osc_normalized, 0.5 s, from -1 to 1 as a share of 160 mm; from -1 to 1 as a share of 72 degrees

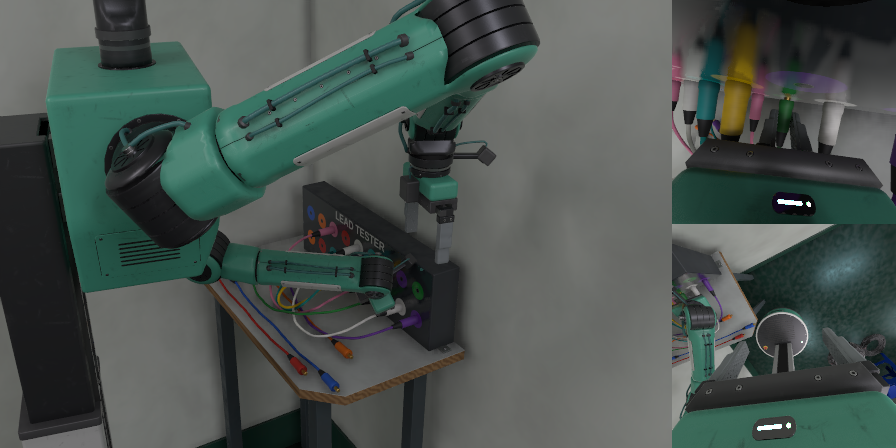R 486 -110 1221, 0 0 -100, 0 -100 0, 110. L 561 296 864, 26 67 -69, 18 -74 -65, 18. Base. Camera 20 -1059 1738, 28 86 -42, 95 -31 0

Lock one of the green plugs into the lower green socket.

[0.004, 0.000, -0.002, 0.000, 0.000, 0.000, -1.00, 0.023, 0.000, 0.000, 0.000, 0.000, 0.000, 0.99, -0.003, -0.001, 0.000]
